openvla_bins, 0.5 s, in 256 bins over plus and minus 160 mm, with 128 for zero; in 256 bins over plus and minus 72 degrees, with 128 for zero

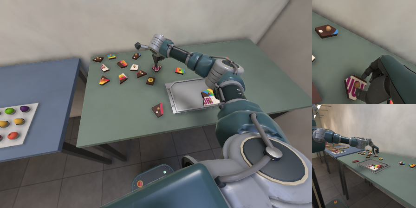R 5 -264 780, 0 53 85, 14 -84 52, 14, tips 15 26 124, 15 68 126, 6 43 74, -10 41 66, -21 39 60. Base. Head -22 58. Camera 572, 0 -52 -85

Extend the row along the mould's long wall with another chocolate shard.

128 134 139 128 128 128 5 128 134 128 129 119 128 128 128 128 128 128 128 128 128 128 128 128 128 128 128
